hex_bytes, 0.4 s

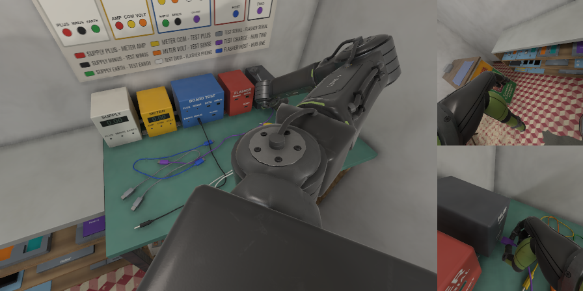R 215 552 683, -12 91 39, 91 -5 41, 4, tips 19 33 106, 18 59 108, 7 45 62, -10 43 55, -23 42 50. L -415 318 -255, 0 100 0, 92 0 -39, 96, tips 15 12 123, 21 -106 124, 4 -106 125, -13 -107 122, -28 -104 102. Base. Head -67 50. Camera 578, 0 76 65, 100 0 0

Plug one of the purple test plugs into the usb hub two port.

8507F9815800800800FFF7FA8237F58007E67F38008008008027FE80F8008008007FB804800800800800000800800800800800800800800800800800800800800800800800800800800
